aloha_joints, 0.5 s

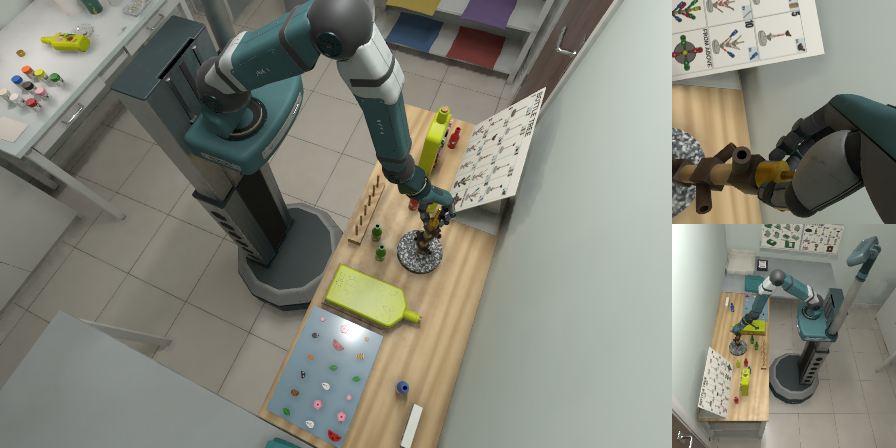R joints -4 48 118 -26 -37, 584 33 256, 17 -35 -92, 84 54 -4, 20, tips 15 28 124, 22 63 126, 4 63 125. Torso joints 858. Base. Camera 550 -421 1163, -21 35 -91, 91 41 -6
[-0.078, 0.832, 2.053, -0.445, -0.638, 0.21, 0.015, 0.028, 0.124, 0.022, 0.063, 0.126, 0.004, 0.063, 0.125, 0.858, 0.000, 0.000, 0.000]

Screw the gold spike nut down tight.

[-0.002, 0.828, 2.025, -0.330, 0.417, 0.05, 0.016, 0.041, 0.121, 0.021, 0.054, 0.123, 0.004, 0.060, 0.124, 0.858, 0.000, 0.000, 0.000]
